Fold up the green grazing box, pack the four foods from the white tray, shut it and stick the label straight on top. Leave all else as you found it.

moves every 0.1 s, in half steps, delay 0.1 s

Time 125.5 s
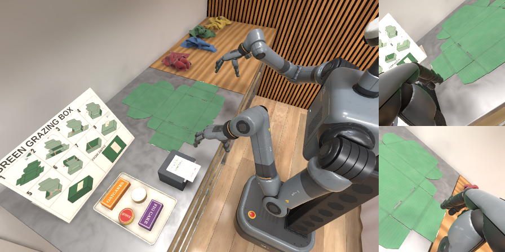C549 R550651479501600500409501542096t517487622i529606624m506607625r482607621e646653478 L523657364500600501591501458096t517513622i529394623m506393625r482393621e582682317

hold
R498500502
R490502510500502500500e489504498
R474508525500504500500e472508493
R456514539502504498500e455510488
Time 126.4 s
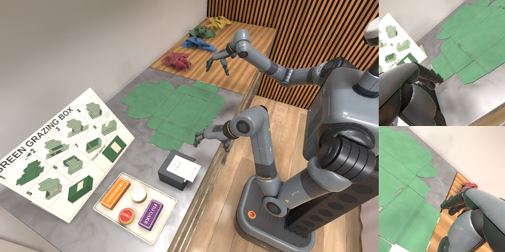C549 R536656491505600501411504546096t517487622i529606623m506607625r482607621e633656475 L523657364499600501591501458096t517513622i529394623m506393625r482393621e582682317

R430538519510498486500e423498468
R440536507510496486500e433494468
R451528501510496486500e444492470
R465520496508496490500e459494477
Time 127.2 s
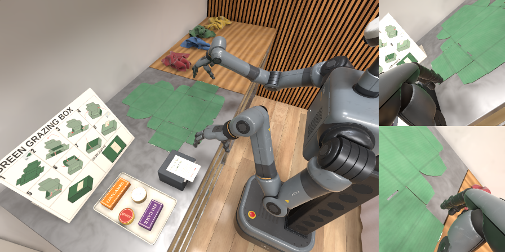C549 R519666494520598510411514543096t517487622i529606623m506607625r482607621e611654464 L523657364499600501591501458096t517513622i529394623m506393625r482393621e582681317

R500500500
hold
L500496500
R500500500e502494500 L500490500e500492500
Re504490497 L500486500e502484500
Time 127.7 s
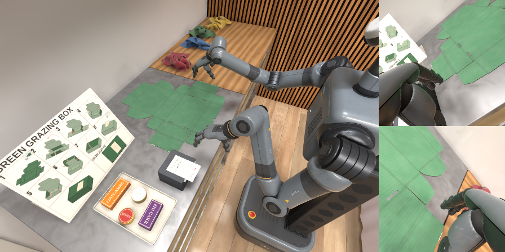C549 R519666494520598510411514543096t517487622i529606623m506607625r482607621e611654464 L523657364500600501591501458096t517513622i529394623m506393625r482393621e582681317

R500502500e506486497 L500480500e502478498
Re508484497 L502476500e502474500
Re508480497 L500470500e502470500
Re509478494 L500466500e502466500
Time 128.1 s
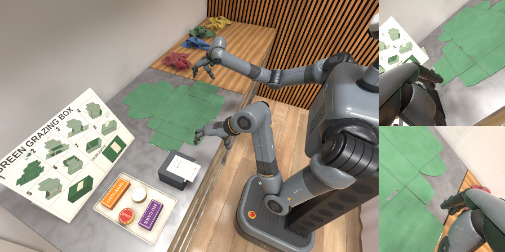C549 R519666494520598510411514543096t517487622i529606623m506607625r482607621e612651464 L523652364500600501591501458096t517513622i529394623m506393625r482393621e582677317

Re509474494 L500462500e500462498
Re509472494 L502460500e500460498
Re509472494 L502458500e500460500
Re509472494 L500458500e498458502
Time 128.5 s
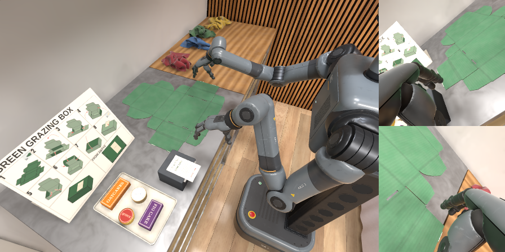C549 R519666494520598509411514543096t517487622i529606623m506607625r482607621e614646463 L523644364500600501591501458096t517513622i529394623m506393625r482393621e582669317

Re509470492 L500456500e498458502
Re507470493 L500458500e500458500
Re507468495 L500460500e502458498
R500498500e507468495 L500462498e504460497
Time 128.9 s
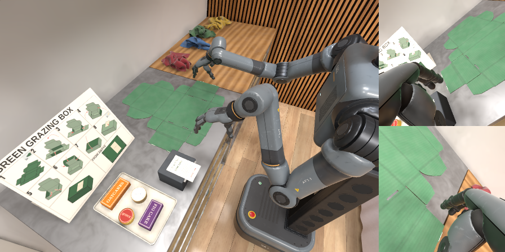C549 R519666494520598510411514543096t517487622i529606623m506607625r482607621e616639461 L523634364500600501591501458096t517513622i529394623m506393625r482393621e582660317

Re505472495 L500466498e504464497
Re503476495 L500470500e502470500
Re503480495 L500476500e500476500
Re502484498 L500480500e500480500
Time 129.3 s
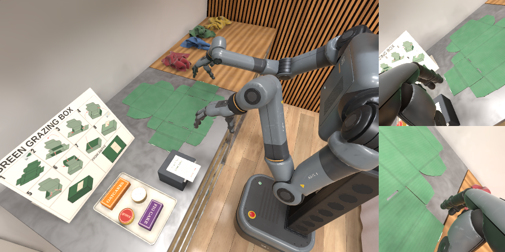C549 R519666494520598509411514543096t517487622i529606623m506607625r482607621e617633460 L523628364499600501591501458096t517513622i529394623m506393625r482393621e582652317

R500498500 L500486500e500486500
L500492500e498492500
L500496500
hold
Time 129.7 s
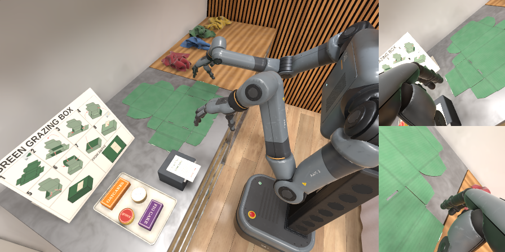C549 R519666494520598510411514543096t517487622i529606623m506607625r482607621e617631460 L523625364500600501591501458096t517513622i529394623m506393625r482393621e582649317

hold
hold
R504498497 B502500500
R507498495 B504500499
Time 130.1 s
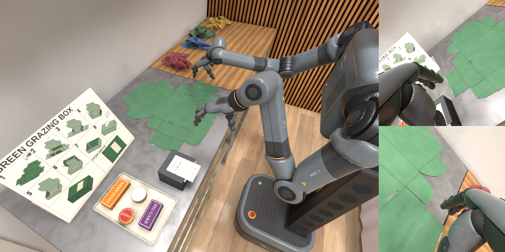C549 R519666494520598510411514543096t517487622i529606623m506607625r482607621e617631460 L523625364500600501591501458096t517513622i529394623m506393625r482393621e582649317

R513500492 L500500502 B508500498
R517502491 L499500504 B511500497
R520500488 L499500504 B513500496
R520502486 L499500504500502500500 B513500496
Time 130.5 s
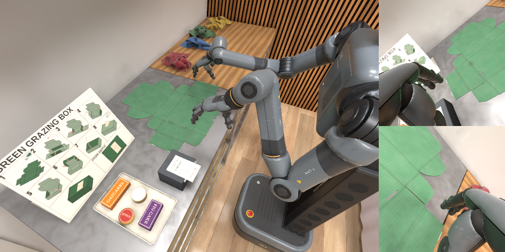C549 R520666494520598510411514544096t517487622i529606623m506607625r482607621e618633461 L519625367500600501590501457096t517513622i529394623m506393625r482393621e577649320

R520500486 B513500496
R519498484500498498500 B512500497
R514498485 B511500497
R508500488 L500500498 B508500498
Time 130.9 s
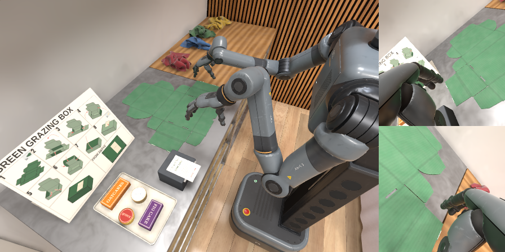C549 R520666494520598509411514544096t517487622i529606623m506607625r482607621e618635463 L515625371499600501590501456096t517513622i529394623m506393625r482393621e573649322

R503500493 B505500499
R501498494 L501500496500498500500
R499496494500498500500 L503498493
R497498496
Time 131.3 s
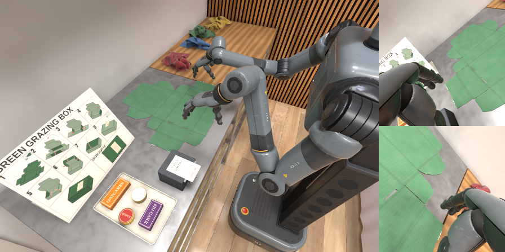C549 R519666494520597509411514544096t517487622i529606623m506607625r482607621e617635463 L513625371500600501590501456096t517513622i529394623m506393625r482393621e571649323

hold
hold
hold
hold
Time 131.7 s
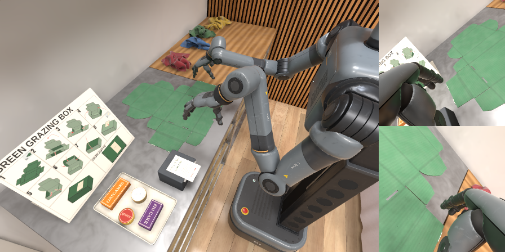C549 R519666494520597509411514543096t517487622i529606623m506607625r482607621e617635463 L513625371500600501590501456096t517513622i529394623m506393625r482393621e571649323

L472526513496500499500e481494473
L444552529491500498500e470490469
L429564535489500498500
L430562537491500498500
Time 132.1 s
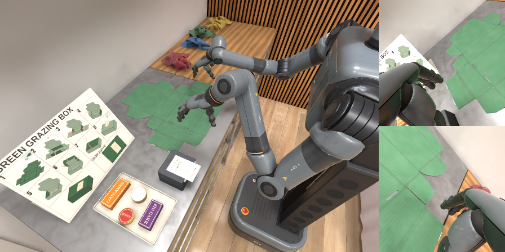C549 R519666494520597510411514543096t517487622i529606623m506607625r482607621e617635463 L506632374501600496590497456096t517513622i529394623m506393625r482393621e568648319

L432560537492500499500
L432560537492502499500
L433562535490502500500
L431562535490500500500
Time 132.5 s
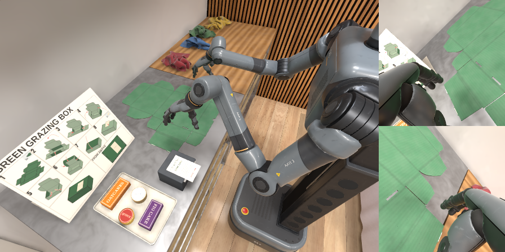C549 R519666494520597510411514543096t517487622i529606623m506607625r482607621e617635463 L491645382503599489589492456096t517513622i529394623m506393625r482393621e562646321

L429562535492500499500
L432562537492500499500
L432562537492502499500
L437556534492502499500
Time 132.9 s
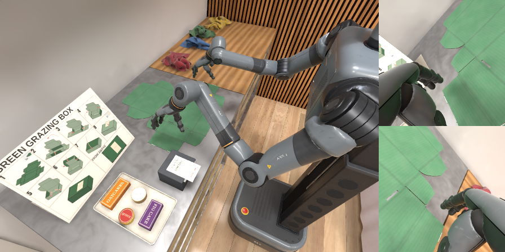C549 R519666494520597510411514543096t517487622i529606623m506607625r482607621e617635463 L474660390505598480589487457096t517513622i529394623m506393625r482393621e552640328

L461534521
L487512508
hold
L502498500500500502500
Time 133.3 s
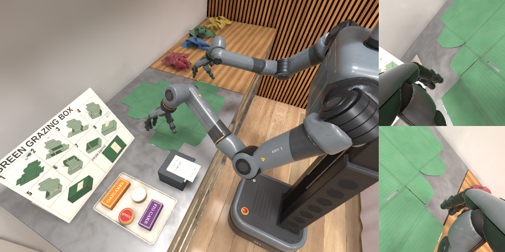C549 R519666494520597509411514543096t517487622i529606623m506607625r482607621e617635463 L469665393505597478589486457096t517513622i529394623m506393625r482393621e549638331

R496504501 L496504503
R476530513 L475530517
R458558524 L454558529500500502500
R463572521 L462572523
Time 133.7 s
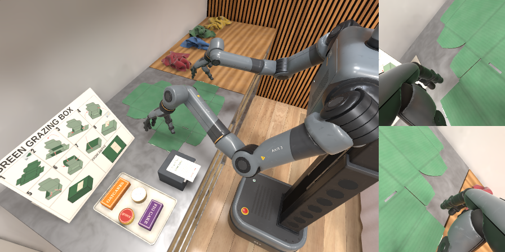C549 R515672496521597509411515543096t517487622i529606623m506607625r482607621e613634463 L464670396504597478589486457096t517513622i529394623m506393625r482393621e547636334

R481570510500500502500 L479572510
R496554501 L496556501
R504536497 L504538497
R502518500 L502518500
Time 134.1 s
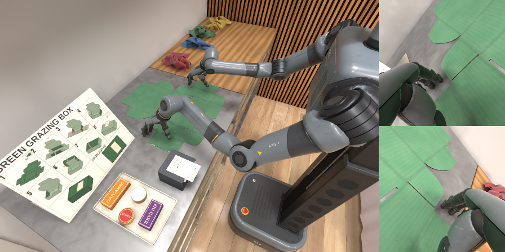C549 R512683497520598509411514543096t517487622i529606623m506607625r482607621e611634461 L462681397504598478589487457096t517513622i529394623m506393624r482393621e547636336

hold
R500512500 L500514500
hold
R502510500 L502512498
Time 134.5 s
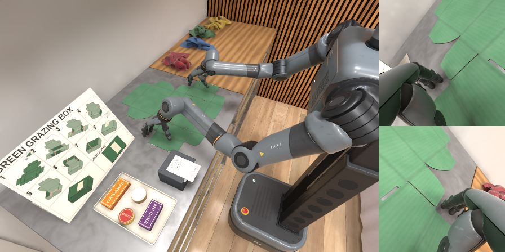C549 R512684497518598510411512544096t517487622i529607623m506608624r482607621e611635461 L462682397502598479589489457096t517513622i529394623m506393624r482393621e548636336

R509508496m500499501 L509510496
R517506495 L519506492
R525506491 L524506489m500502501
R530506488i500498501m500496501 L528506485i500502501
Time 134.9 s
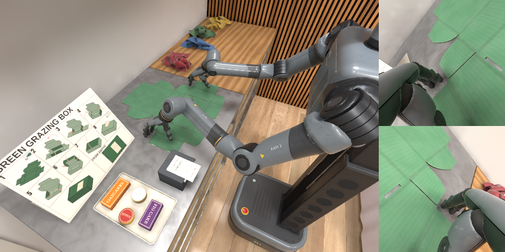C549 R514684496518598510411512543096t517487622i529607623m506610624r482607621e613636461 L464682396502598479589489457096t517513622i529393623m506391624r482393621e549638334

R541508480 L538506477m500504501
R552508474m500495501 L551506470
R563508466 L561508464m500504501
R568508463 L566508461i500503501
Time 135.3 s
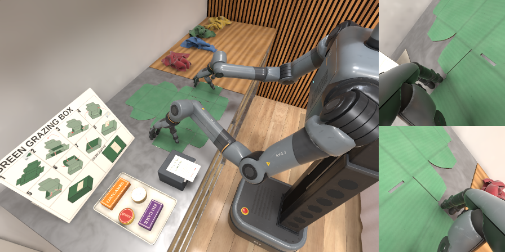C549 R524684491518598510411512543096t517487622i529607623m506608624r482607621e625641459 L474682391502598480589489456096t517513622i529393623m506392624r482393621e557643327

R570508463m500496501 L570508459m500504501e546522453
R570508463 L570508461
R570508463 L568508461
R570508463 L570508459m500503501
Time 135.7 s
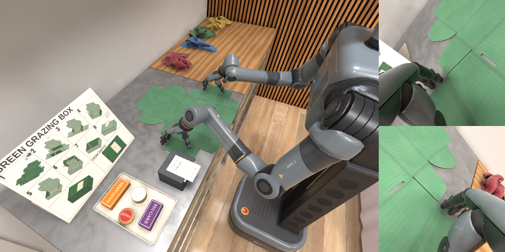C549 R539684483518598510411511543096t517487622i529606623m506607625r482607621e640645455 L488682383502598480589490456096t517513622i529394623m506393625r482393621e569648317

R572508462i500498501e566504486 L570508459
R570508463 L570508461
R563508466 L563508466
R554508472 L551508470
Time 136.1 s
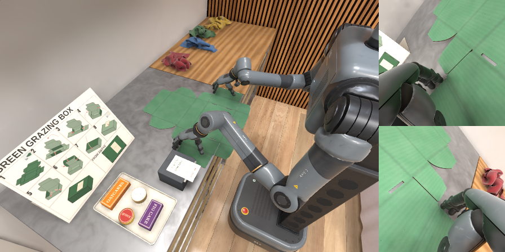C549 R552684476517598510411511543096t517487622i529605624m506607625r482607621e654645451 L502682376502598480589490456096t517513622i529394623m506393625r482393621e581650308

R539508479 L538508477i500503501
R528508487 L527508483
R517508493 L515508491
hold
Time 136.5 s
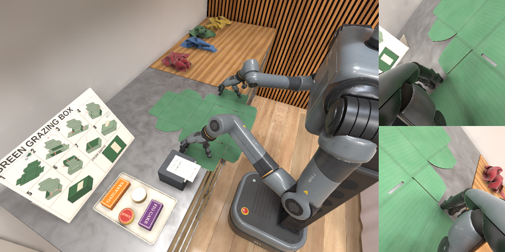C549 R558684473518598510411512543096t517487622i529605624m506607625r482607621e659645449 L508682372502598480589489457096t517513622i529394623m506393625r482393621e585650305

hold
Ri500499500
R500502500i500501500 L502502500497502494500t500498501i499508502m500505500r500503500
R485472507497502496500 L494470511499506496500t500496501i499509501m500506500r500505500
R464442517496502499500 L490438524502510500500t500495501r500505500
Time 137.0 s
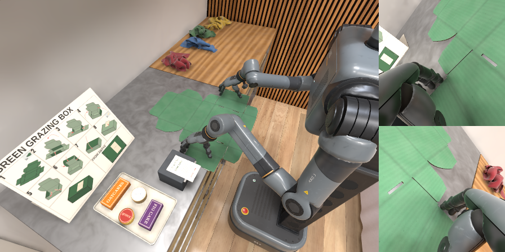C549 R558683473519598510411513543096t517487622i529604624m506605625r482607621e658645450 L508681373503598479589488456096t517512622i529397624m506396625r482395621e584650306

R439440523489500504500m500501499 L520448533511518502500t500493501i500505500m500505500r500505500
R419460525479500510500m500503499 L561478535517526505500i500505500m500505500r500505500
R411476523476500513500 L583498533520530507500i499506500m500505500r500505500
R409482523476500515500 L587504531520532509500i500505500m500505500r500505500
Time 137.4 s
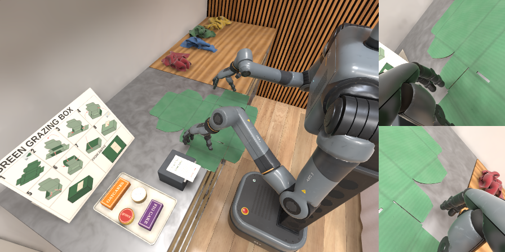C549 R546673477516599501411514543096t517487622i529604624m506605625r482607621e646645454 L513673379498599486583494444087t517506623i528405625m506401625r483401621e586650304

R405486524474500515500 L587508531520532507500i500505500m500505500r500505500
R405490526474500515500 L585508533520532507500i499505500m500505500r500505500
R405490526474500515500 L585506533521532506500t500498499i500505500m500505500r500505500
R407490525475500517500 L585506531521532506500t500496500i500505500m500505500r500505500
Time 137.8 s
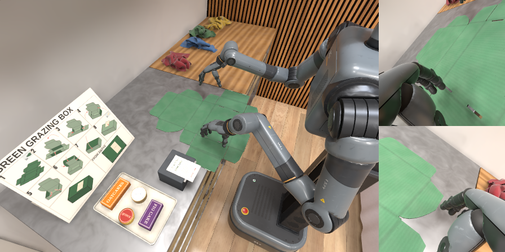C549 R523670481505598480409513540096t517487622i529604624m506607624r482607621e624641458 L533674388490599504565510425077t517504624i527413625m506408625r483408621e601645292

R405488524475500517500 L585506531521532506500t500495500i500505500m500505500r500505500e528472452
R407490523477500517500 L585506531521532506500t500495500i500505500m500505500r500505500e521472458
R405490526477500517500 L585508531521532506500t500495500i500505500m500505500r500505500e517474462
R411492525476500515500 L578508528520528507500t500495500i500505500m500505500r500505500e511478470
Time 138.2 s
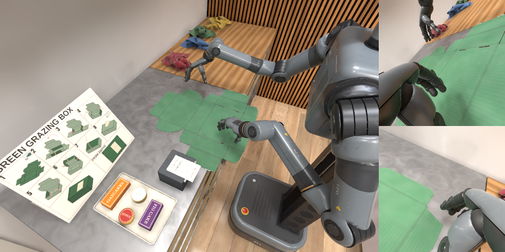C549 R505667485496593464408511537096t517487622i529605624m506607624r482607621e611635460 L549674394487597520547523415067t517499624i527418625m506413625r484413621e606641285

R446494514486502511500 L548506518513518504500t499495500i500505500m500505500r500505500e503488483
R481498506 L518504507t499495500i500505500m500505500r500505500e499496494
Lt500495500i500505500m500505500r500505500
Lt500495500i500505500m500505500r500505500
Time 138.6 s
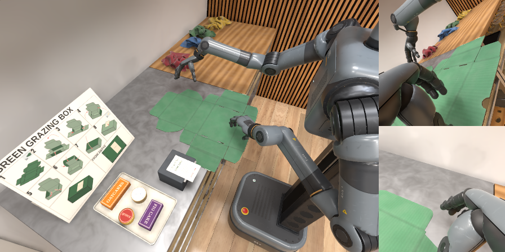C549 R492666488490588453407509536096t517487622i529605624m506607624r482607621e599627461 L560675399487594530534533412055t517493624i526424625m506419625r484419621e608638281

Lt500495500i500505500m500505500r500505500
Lt500495500i500505500m500505500r500505500
R500502502 L498500500t500495500i500505500m500505500r500505500
R500504502 L498500500t500495500i500505500m500505500r500505500
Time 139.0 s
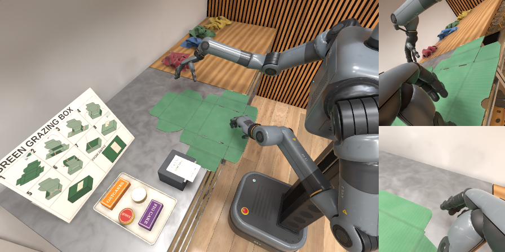C549 R492666488490588454407508537096t517487622i529605624m506607624r482607621e600627461 L560675399488594530535533412043t517487624i526430625m506426625r485425621e607638281

Lt500495500i500505500m500505500r500505500
Lt500495500i500505500m500505500r500505500
Lt500495500i500505500m500505500r500505500
Lt500495500i500505500m500505500r500505500
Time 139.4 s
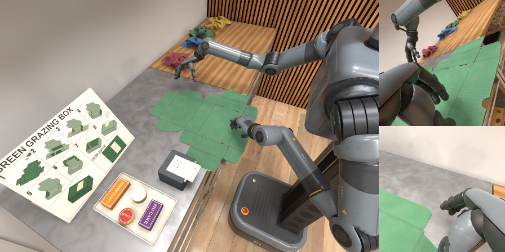C549 R492667488489588454407508537096t517487622i529605624m506607624r482607621e599627461 L559675399488594530535533412031t517481624i525436625m506432625r485431621e607638281

Lt500494500i500505500m500505500r500505500
Lt500494500i500505500m500505500r500505500
Rt501500500i500502499 Lt500494500i499505500m500505500r500505500
Rt520512503i501509496m500504500r500501500 Lt500494500i499506500m500505500r500505500
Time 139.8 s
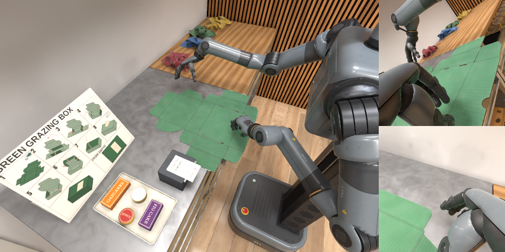C549 R492667488489588454407508537096t517487622i529605624m506607624r482607621e599627461 L559675399488594530535533412019t517475624i524442625m506438625r486437621e607638281

Rt550541496i502520490m500513497r499509497 Lt500494500i500505500m500505500r500505500
Rt559571478i504533479m500531489r498516493 Lt500494500m500506500r500505500
Rt535589459i503529478m500538481r497529483 Lt500494500m500506500r500505500
Rt498578456m500526486 Lt500494500r500505500
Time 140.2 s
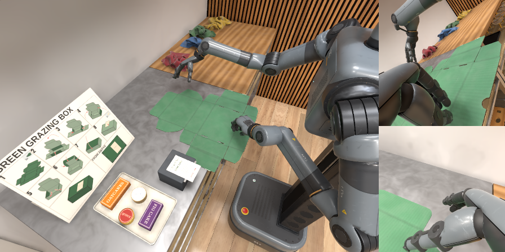C549 R492667488489588454407508537083t565522619i531623615m506622621r481615618e599627461 L559675399488594530535533412006t517468624i524448625m506444625r487443621e607638281

Rt481549471m500512490 Lt500494500
Rt484520489i501505495m500506494r499505495 Lt500494500
Rt492506498i499494503m500500499r500501499 Lt500498499i500501499m500501499
Rt499499501i497472511m500480511r501489507 Lt500496498i500503499m500502499
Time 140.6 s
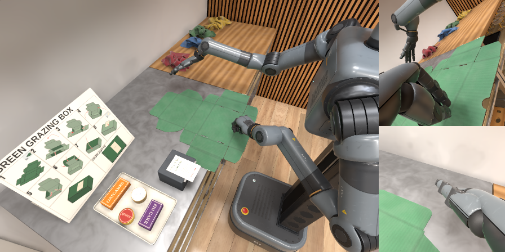C549 R492667488489588454407508537028t566599576i533638603m506649605r479638604e599627461 L559675399488594530535533412000t517461624i524448625m506448625r487448621e607638281

Rt501497503i495451507m500452514r503466512 Lt500496498
Rt504496502i496455498m500443504r505450505
Rt502498502m500461497r504457497
Rt501499501m500482495r502474491
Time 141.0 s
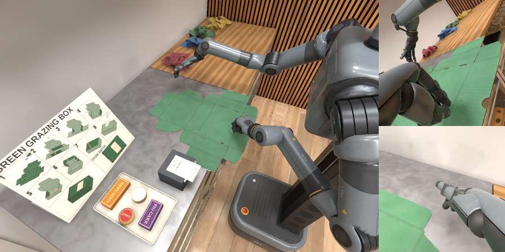C549 R492667488489588454407508537000t566596578i528588609m506597616r483596613e599627461 L559675399488594530535533412000t516460623i524449625m506450624r487448621e607638281

Rt501499501i500496497m500493496
Rt503497501
Rt500499501 L500502500
L502510502
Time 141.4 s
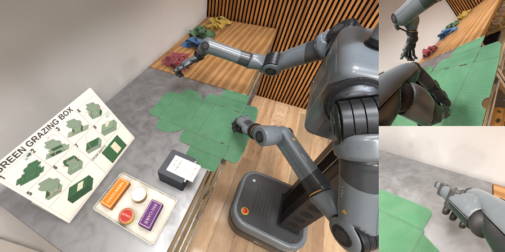C549 R492667488489588454407508537000t568595579i527582605m506586611r484580606e599627461 L559675399488594530535533412000t516460623i524449625m506450624r487448621e607638281

L507518503
L507522505500498500500
L507524503
L504524501
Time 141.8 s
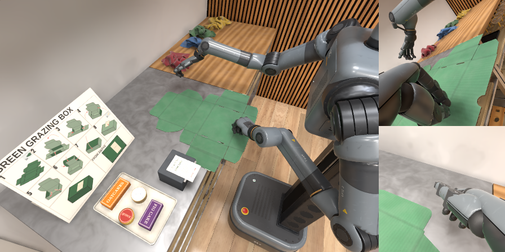C549 R492667488489588454407508537000t567595580i527581605m506585611r484579606e599627461 L560679400487594530535533412000t516460623i524449625m506450624r487448621e609638282

R502508500 L502528500
R504540497500498500500 L500528500
R508570497 L500526500t501491497i500506497m500502499
R511574494500498498500 L500516500t502489497i499507497m500503499
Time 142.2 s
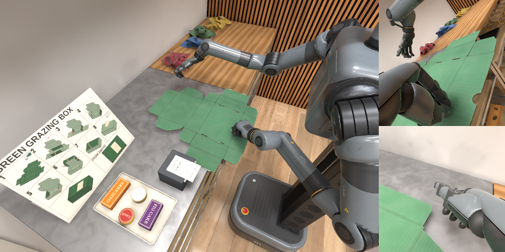C549 R493672488490588454407508536000t567595580i527581605m506585611r484579606e599627460 L561685400487594530535533412000t516460623i524449625m506450624r487448621e610639284

R517558491 Lt502487496i499508497
R528530487 Lt504477490i499514494m500506497
R538510483 Lt505471485i499518491m500508495
R539502483
